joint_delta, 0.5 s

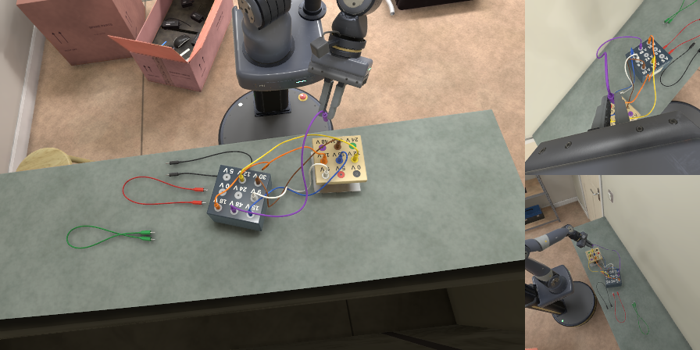R joints -32 5 107 -40 54 88, 437 101 335, 55 -27 -79, -55 -83 -10, 10. Torso joints 545. Base. Camera 811 -22 968, -36 -4 -93, 9 99 -8

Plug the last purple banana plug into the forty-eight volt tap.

R363690630211471944490 B500500500
